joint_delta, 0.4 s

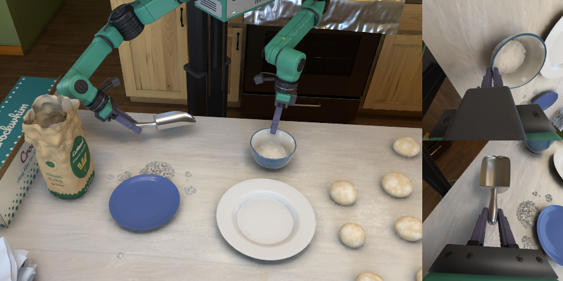R joints 130 133 -125 53 -79 99 -141, 160 -522 74, 34 56 -75, 91 -40 12, 21. L joints 76 -12 -102 65 80 -62 120, 448 -198 74, 6 -25 -97, 63 -74 23, 4. Torso joints 920. Camera 1073 -993 966, -55 47 -69, 65 76 0

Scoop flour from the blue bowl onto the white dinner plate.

R489505511523502499516479 L500503500504499503501497
